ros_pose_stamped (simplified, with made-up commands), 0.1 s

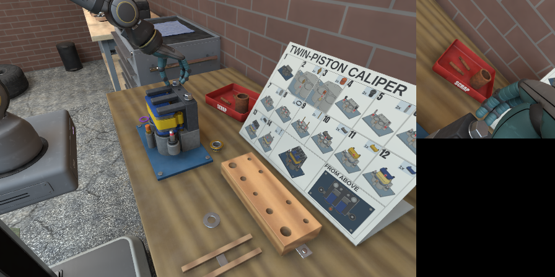R 484 53 177, -1 0 -100, 100 1 -1, 29, tips 13 18 104, 20 60 106, 5 61 105. Base. Camera 305 -563 457, 32 72 -62, 90 -43 -3
pose: {position: {x: 0.4836, y: 0.0526, z: 0.1766}, orientation: {x: -0.705, y: -0.709, z: 0.001, w: 0.005}}
gripper: {position: 0.0294}
thumb: {thumb_x: 0.0125, thumb_y: 0.0185, thumb_z: 0.1044}
index: {index_x: 0.0198, index_y: 0.0604, index_z: 0.1056}
middle: {middle_x: 0.0051, middle_y: 0.0606, middle_z: 0.1049}
base: {forward: 0.0000, left: 0.0000, turn_left: 0.000}

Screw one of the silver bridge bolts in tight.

pose: {position: {x: 0.4848, y: 0.0516, z: 0.1773}, orientation: {x: -0.582, y: -0.813, z: 0.001, w: 0.000}}
gripper: {position: 0.0300}
thumb: {thumb_x: 0.0125, thumb_y: 0.0183, thumb_z: 0.1044}
index: {index_x: 0.0197, index_y: 0.0607, index_z: 0.1055}
middle: {middle_x: 0.0050, middle_y: 0.0607, middle_z: 0.1049}
base: {forward: 0.0000, left: -0.0001, turn_left: 0.000}
